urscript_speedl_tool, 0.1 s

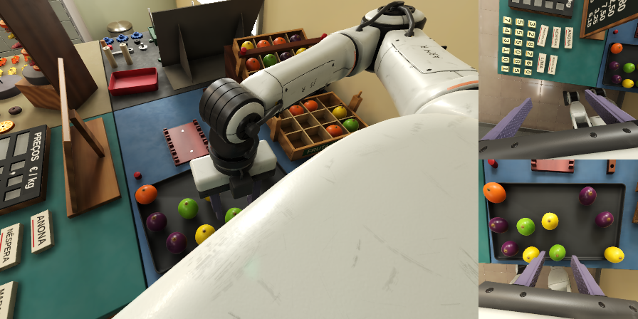R -8 432 209, 0 100 0, 94 -1 34, 61. L -381 236 -23, 0 100 0, 74 0 67, 128. Base. Head -42 52. Camera 515, 0 79 62, 100 0 0

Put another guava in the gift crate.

speedl(in_tool([-0.002, -0.007, 0.013, 0.00, 0.00, 0.00]), a=5) # right
rq_move(133) # right
speedl(in_tool([0.000, 0.000, 0.000, 0.00, 0.00, 0.00]), a=5) # left
rq_move(0) # left
set_base([0.000, 0.000, 0.00])
set_head([0.00, 0.00])
